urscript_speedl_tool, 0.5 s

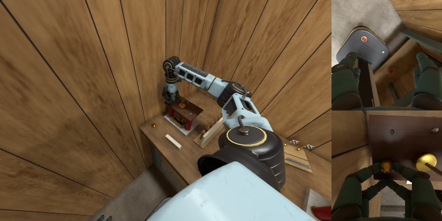R 28 440 528, 0 100 -1, 71 0 -71, 17, tips 19 -17 131, 19 17 130, -19 6 127, -19 -6 127. L -253 664 -57, 21 92 33, 4 -34 94, 112, tips 19 66 131, 19 -66 131, -19 -66 131, -19 66 131. Base. Head -42 45. Camera 1374, 0 71 71, 100 0 0

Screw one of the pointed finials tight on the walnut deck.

speedl(in_tool([0.015, -0.030, 0.000, 0.01, 0.00, 1.88]), a=5) # right
rq_move(250) # right
set_thumb([0.000, 0.000, 0.000]) # right
set_index([0.000, 0.000, 0.000]) # right
set_middle([0.000, 0.000, 0.000]) # right
set_ring([0.000, 0.000, 0.000]) # right
speedl(in_tool([0.000, 0.000, 0.000, 0.00, 0.00, 0.00]), a=5) # left
rq_move(0) # left
set_thumb([0.000, 0.000, 0.000]) # left
set_index([0.000, 0.000, 0.000]) # left
set_middle([0.000, 0.000, 0.000]) # left
set_ring([0.000, 0.000, 0.000]) # left
set_base([0.000, 0.000, 0.000])
set_head([0.00, 0.00])
